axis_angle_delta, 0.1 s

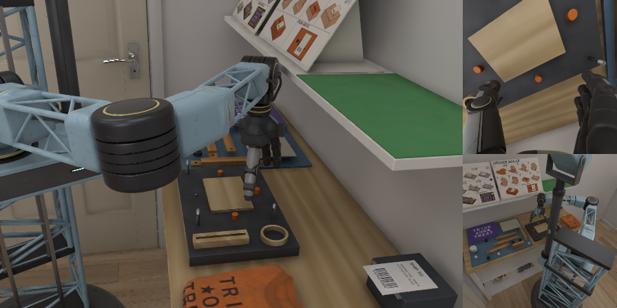R 336 553 86, 3 6 -100, -56 82 3, 152, tips 0 -91 176, 30 89 178, 0 89 179, -30 88 179. Base. Camera 1039 -95 621, -70 55 -45, 60 80 4

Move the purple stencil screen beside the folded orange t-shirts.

position: -1.4 0.8 1.6; rotation: 0.53 -0.22 -0.82 2.4; gripper: 13.8; thumb: 0.0 1.0 0.0; index: 0.0 -1.1 0.0; middle: 0.0 -1.1 0.0; ring: 0.0 -1.0 0.0
base: 0.0 0.0 0.0
